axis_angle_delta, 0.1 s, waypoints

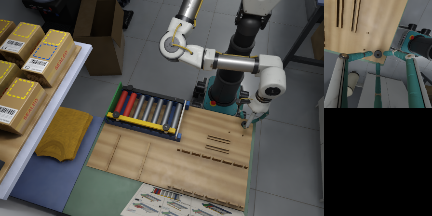R 413 81 826, 0 0 -100, -97 23 0, 40, tips 0 -26 199, 23 13 199, -22 13 199. Base. Camera 952 -140 1765, -47 -15 -87, -27 96 -2

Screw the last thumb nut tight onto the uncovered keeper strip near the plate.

position: 0.0 -0.2 -1.2; rotation: -0.61 -0.30 -0.73 0.4; gripper: 4.1; thumb: 0.0 0.0 0.0; index: 0.0 0.0 0.0; middle: 0.0 0.0 0.0
base: 0.0 0.0 0.0
